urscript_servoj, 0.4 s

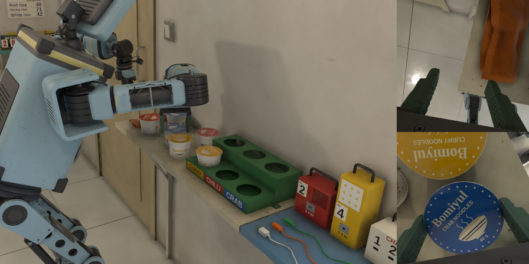R joints 123 24 -100 102 -84 87 6, 469 -91 71, -4 -8 -100, -94 34 1, 91. L joints 132 62 -100 126 -88 86 -115, 426 270 123, 11 1 -99, 1 -100 0, 60. Torso joints 407. Base. Camera -281 -1426 692, 50 78 -38, 85 -53 3
servoj([2.1533, 0.4264, -1.7487, 1.7793, -1.4737, 1.5105, 0.1079]) # right
rq_move(44) # right
servoj([2.3073, 1.0756, -1.7491, 2.2019, -1.5283, 1.5039, -2.0148]) # left
rq_move(116) # left
set_torso([0.407])
set_base([0.000, 0.000, 0.0000])

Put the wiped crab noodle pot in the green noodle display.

servoj([2.1574, 0.4269, -1.7451, 1.7795, -1.4695, 1.5148, 0.1076]) # right
rq_move(55) # right
